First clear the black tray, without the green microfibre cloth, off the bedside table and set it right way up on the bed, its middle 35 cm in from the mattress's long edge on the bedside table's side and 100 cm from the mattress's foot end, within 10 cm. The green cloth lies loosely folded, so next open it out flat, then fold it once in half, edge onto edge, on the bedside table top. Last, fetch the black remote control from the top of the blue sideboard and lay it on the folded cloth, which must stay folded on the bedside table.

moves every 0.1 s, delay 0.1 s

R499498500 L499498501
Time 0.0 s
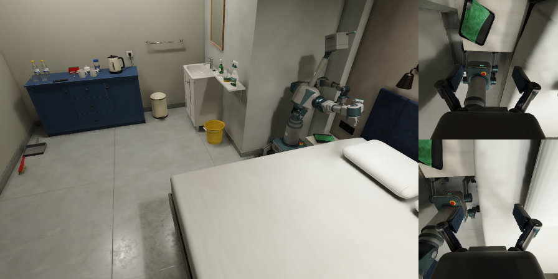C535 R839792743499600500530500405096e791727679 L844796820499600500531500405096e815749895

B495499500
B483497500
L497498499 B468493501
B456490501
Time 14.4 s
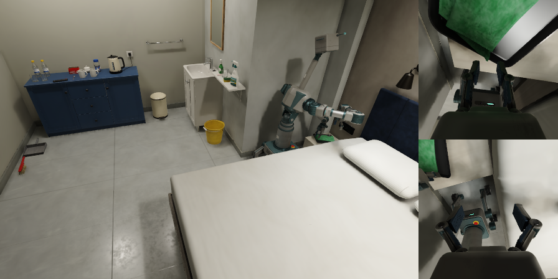C535 R827819769500600501511500401096e812750691 L819894836481598494542502409035e774799882

L500495500496503504500
L499496500496502504500
hold
L499498500499501501503
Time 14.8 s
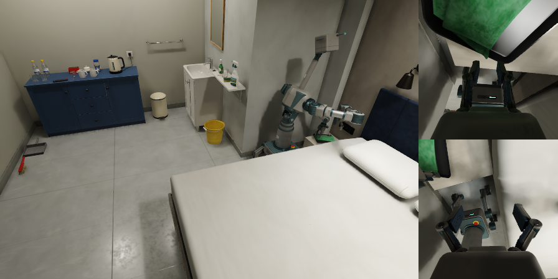C535 R827819769500600501511500401096e812750691 L820893836475596489539500408035e774800881

hold
hold
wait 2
L499500501500502500500
L499501502500505501500
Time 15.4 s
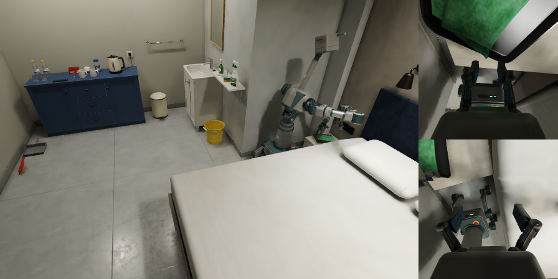C535 R827819769500600501511500401096e812750691 L820893836475596489538499408038e774800880

L499502502500508501497
L499503502500509501500
L499507501500509501500
L499510502500508501500
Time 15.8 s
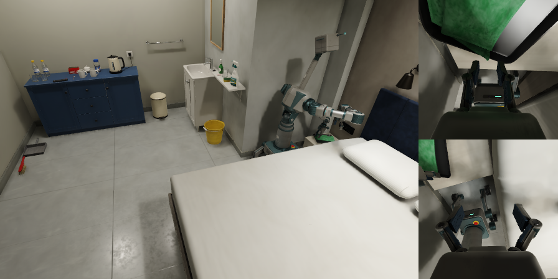C535 R827819769500600500511500401096e812750691 L820895837471595492527500404035e775801876

L499511501500505501500
L499511501500502500500
L499506500
hold
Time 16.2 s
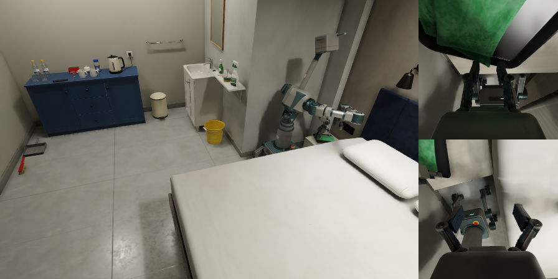C535 R827819769500600501511500401096e812750691 L819901837470595493521500402035e775804870

hold
L499498501500500500493
hold
hold
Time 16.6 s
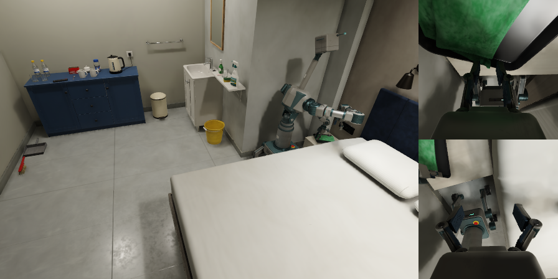C535 R827819769500600501511500401096e812749691 L820901837470595493521500402028e775804870

hold
L499498500500500500492
hold
hold
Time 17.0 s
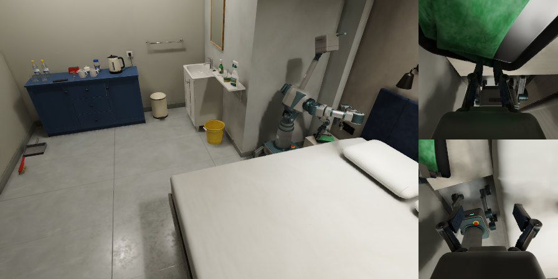C535 R827819769500600501511500401096e812750691 L820901837470595493521500402020e775804869

hold
L498497500500500499492
hold
L499498501
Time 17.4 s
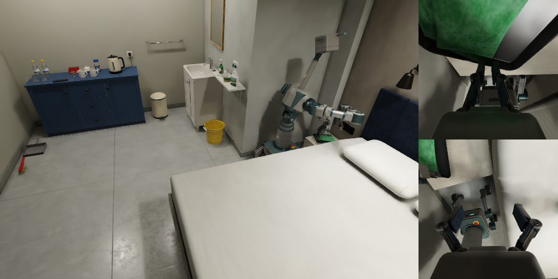C535 R827819769500600501511500401096e812750691 L820901837470595494521500402012e775804870

hold
L498498500500500500494
L498499500500500500494
hold
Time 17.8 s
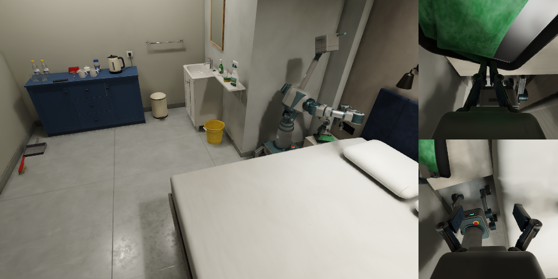C535 R827819769500600501511500401096e812749691 L820901837470595494521500402003e775804870

L499499500500500500495
L499498500
hold
hold
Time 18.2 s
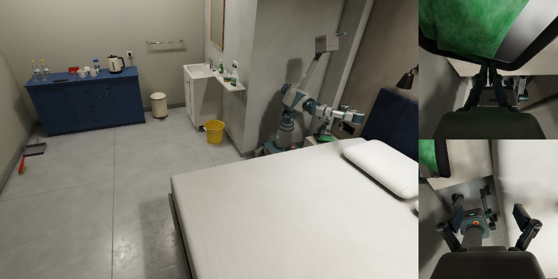C535 R827819769500600501511500401096e812750691 L820901837470595494521500402001e775804870

L500488501502499498500e503492509
L500477501503497495500e504484523
L501469502504496493500e504480528
L502465502505495492500
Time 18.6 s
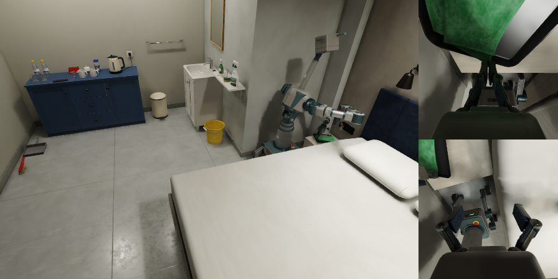C535 R827819769500600501511501401096e812749691 L820893838477597497524503403001e776798879

L503462503507495493500
L505459503508494494500
L507457503509493495500
L509455503510493496500e511473501
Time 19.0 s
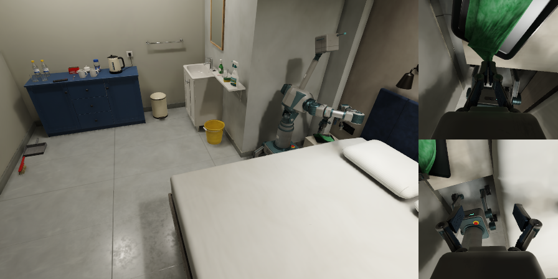C535 R827819769500600501511500401096e812750691 L823876839488599507534511407001e778787887

L510453503510493497500e513471497
L508452503510492497500e512473495
L504452504511492498500e509474496
R499500502499501500496 L500452505511493499500e508474496
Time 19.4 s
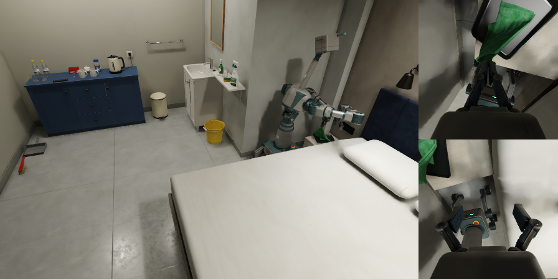C535 R827819769500600501511500401096e812750691 L827856841491597521545523414001e783774887

R500506506 L494454506510494499500e505475499
R503514512500501500490 L490455508509494500500e503476502
R506524521500503500500 L485457509508494501500e501478504
R508533527500504500491 L482460509508495501500e500479505
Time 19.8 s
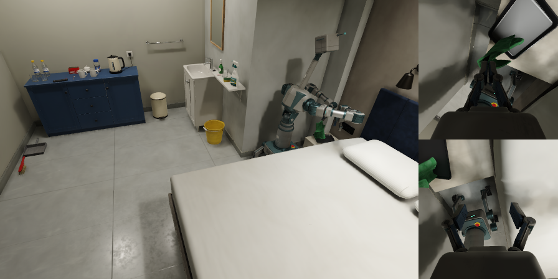C535 R829826775499600500508500400084e817752698 L823836844490594534553534422001e784763889

R510537531500504499500 L480460509508495501500e499477504
R510539532500504499490 L480462508507495501500e500469501
R509539532501504499500 L484467507506496501500e500470499
R509540531501504499490 L488476506505497502500e500477497
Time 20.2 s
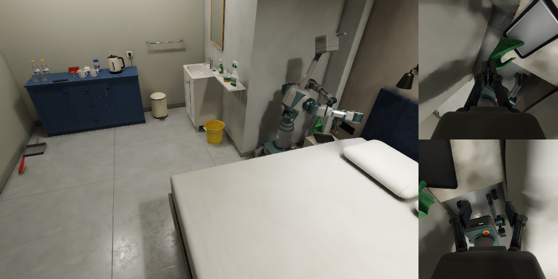C535 R833844789499600499502499400068e824761714 L816821847488589543558542430001e783750892

R511539532500504499500 L493487503e500487497
R511539532500504499491
R510540533501504498500
R510540533501504498491e499528541 L499499500
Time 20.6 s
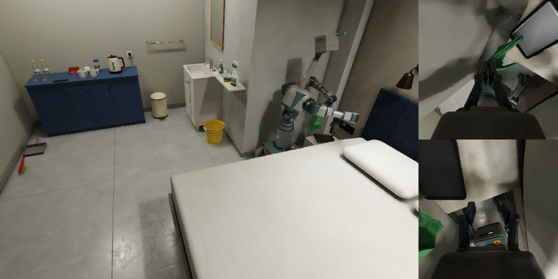C535 R838863803499600499495499400052e826772731 L814818848486588545558544431001e783746891

R510538531501504499500e497526542
R510534529501503499495
R507527524500503499500
R505518517
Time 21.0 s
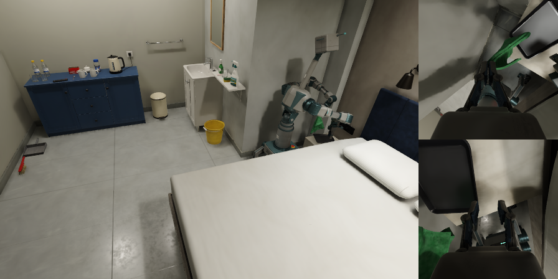C535 R841878815499600499490499401040e824783748 L814818848486588545558544431001e783746891

R503508509501501499500
R501501502
hold
hold
